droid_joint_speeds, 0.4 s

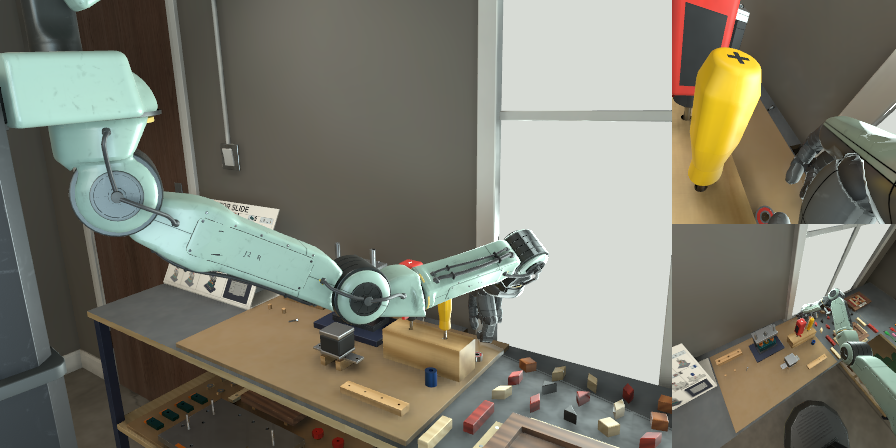R joints 24 53 45 37 -91 -64, 756 -150 70, -11 10 -99, 68 73 0, 21, tips 22 28 129, 23 84 131, 8 53 89, -14 49 80. Torso joints 585. Base. Camera -233 -786 641, 66 71 -26, 72 -69 -6

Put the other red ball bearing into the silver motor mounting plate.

[0.00, 0.00, -0.17, 0.00, 0.14, -0.10, 0.82, 0.000, 0.000, 0.000, 0.000, 0.000, 0.000, 0.000, 0.000, 0.000, 0.000, 0.000, 0.000, 0.000, 0.000, 0.000, 0.000]
